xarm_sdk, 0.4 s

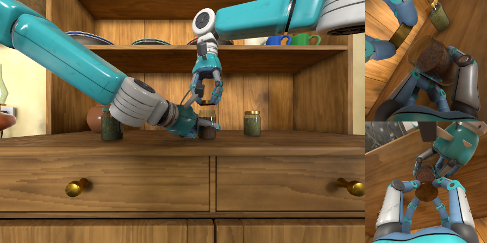R 540 -94 971, 0 0 -100, 92 40 -1, 39, tips 0 -24 122, 26 0 123, 0 28 122, -27 0 122. L 554 -75 892, 69 -68 -25, -70 -71 2, 43, tips 0 56 125, -18 0 76, 0 0 116, 11 0 98. Head -3 0. Camera 170 -4 910, 100 -5 0, -5 -100 0
right.set_servo_cartesian([540.3, -93.7, 971.1, -179.7, 0.1, 113.5])
right.set_gripper_position(265)
right.move_thumb(0.0, -24.5, 122.4)
right.move_index(26.1, 0.0, 122.5)
right.move_middle(0.0, 28.2, 122.4)
right.move_ring(-26.7, 0.0, 122.3)
left.set_servo_cartesian([554.3, -74.6, 892.3, 176.1, -75.7, -40.7])
left.set_gripper_position(287)
left.move_thumb(0.0, 56.2, 124.7)
left.move_index(-17.5, 0.0, 76.4)
left.move_middle(0.0, 0.2, 116.3)
left.move_ring(11.4, 0.0, 97.6)
head.move(-2.6, -0.1)

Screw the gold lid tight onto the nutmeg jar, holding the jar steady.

right.set_servo_cartesian([523.8, -89.9, 955.1, -179.6, 0.1, 113.5])
right.set_gripper_position(164)
right.move_thumb(0.0, 6.6, 103.2)
right.move_index(-15.3, 0.0, 92.5)
right.move_middle(2.0, -13.8, 93.4)
right.move_ring(13.9, 0.0, 93.6)
left.set_servo_cartesian([554.4, -74.5, 891.9, 177.0, -75.8, -41.6])
left.set_gripper_position(189)
left.move_thumb(0.0, 19.6, 120.6)
left.move_index(-17.2, 0.0, 79.2)
left.move_middle(0.0, 15.6, 103.0)
left.move_ring(11.3, 0.0, 97.4)
head.move(-2.6, 0.0)
